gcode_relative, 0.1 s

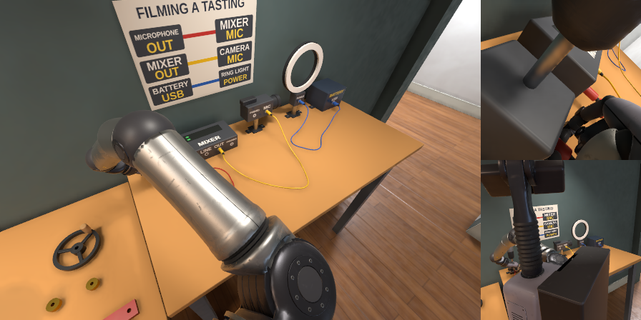R 544 -337 18, 9 -13 -99, -55 -83 6, 3, tips 15 28 90, 16 48 91, 6 38 52, -9 36 47. Base. Head -62 46. Camera 90 -74 550, 33 -61 -72, -88 -47 0

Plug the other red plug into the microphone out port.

G91 G1 X1.2 Y-0.2 Z0.2 A0.0 B0.0 C0.0 S0.0
M100 (thumb) -3.0 -10.0 4.0
M100 (index) -2.0 9.0 6.0
